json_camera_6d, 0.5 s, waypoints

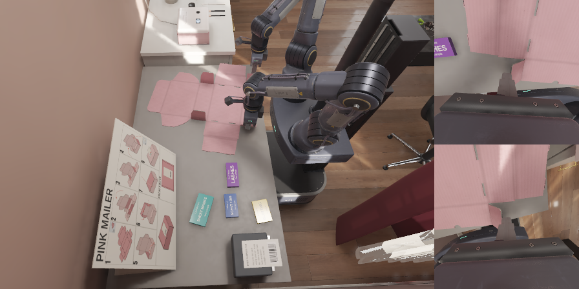R 173 -348 1149, -1 50 86, 15 -85 50, 0. L 125 -75 986, -1 52 85, 15 -84 52, 0. Base. Camera 878, 1 -51 -86
{"right": {"position": [0.173, -0.348, 1.149], "rotation": [-0.988, -0.138, 0.068, 0.153, -0.853, 0.499], "gripper": 0.000}, "left": {"position": [0.125, -0.075, 0.986], "rotation": [-0.989, -0.130, 0.067, 0.146, -0.843, 0.517], "gripper": 0.000}, "base": [0.000, 0.000, 0.000]}

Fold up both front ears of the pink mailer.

{"right": {"position": [0.177, -0.353, 1.205], "rotation": [-0.988, -0.137, 0.066, 0.152, -0.847, 0.510], "gripper": 0.000}, "left": {"position": [0.119, -0.023, 1.008], "rotation": [-0.989, -0.132, 0.067, 0.148, -0.849, 0.507], "gripper": 0.000}, "base": [0.000, 0.000, 0.000]}
